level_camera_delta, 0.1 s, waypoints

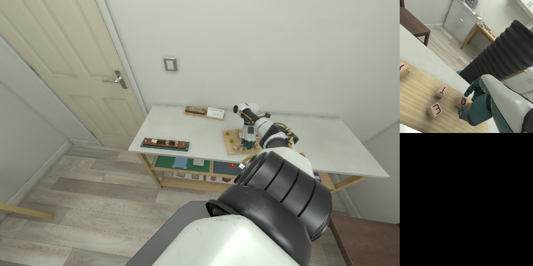R 298 673 491, -1 100 0, -2 0 -100, 16, tips 15 25 124, 15 69 125, 6 43 74, -10 40 66, -22 39 59. Base. Head -46 48. Camera 720, 0 75 66, 100 0 0

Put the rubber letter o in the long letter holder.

R499505501501501501496t500503500i500496500m499501500r500500500l500500500 B500500500 E501500
